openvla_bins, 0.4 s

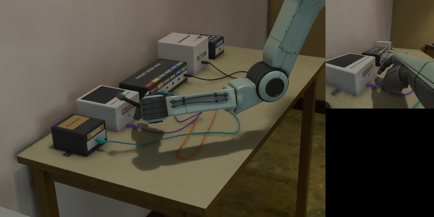R -78 32 1748, -40 52 76, 44 -62 65, 0, tips 27 59 144, 27 94 150, 7 48 78, -13 45 71. Base. Camera 805, -5 -91 -42

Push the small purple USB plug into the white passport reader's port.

128 134 133 128 128 128 0 128 128 128 128 128 128 128 128 128 128 128 128 128 128 128
